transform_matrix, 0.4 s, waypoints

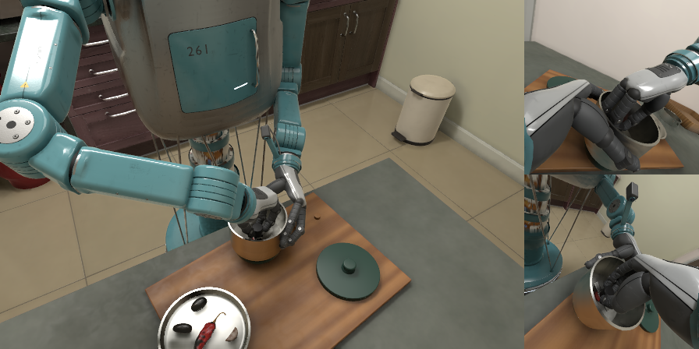R 447 -67 69, 1 -1 -100, -30 95 -1, 14, tips 16 33 124, 24 62 125, 5 61 124. L 452 -52 76, 29 -89 -34, -95 -30 -1, 96, tips 16 23 118, 22 -104 125, 5 -99 127. Base. Camera 818 -258 633, -62 34 -70, 47 88 0
right matrix: -0.954 -0.299 0.005 0.447 -0.299 0.954 -0.011 -0.067 -0.002 -0.012 -1.000 0.069; gripper: 0.014; thumb: 0.016 0.033 0.124; index: 0.024 0.062 0.125; middle: 0.005 0.061 0.124
left matrix: 0.099 -0.953 0.286 0.452 -0.328 -0.303 -0.895 -0.052 0.940 -0.005 -0.342 0.076; gripper: 0.096; thumb: 0.016 0.023 0.118; index: 0.022 -0.104 0.125; middle: 0.005 -0.099 0.127
base: 0.000 0.000 0.000

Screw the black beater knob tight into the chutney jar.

right matrix: -0.911 0.412 0.000 0.446 0.412 0.911 -0.009 -0.066 -0.003 -0.009 -1.000 0.069; gripper: 0.000; thumb: 0.016 0.056 0.115; index: 0.021 0.048 0.120; middle: 0.005 0.052 0.120
left matrix: 0.108 -0.951 0.289 0.452 -0.321 -0.309 -0.895 -0.053 0.941 0.003 -0.339 0.075; gripper: 0.094; thumb: 0.014 0.010 0.122; index: 0.021 -0.086 0.129; middle: 0.004 -0.091 0.126
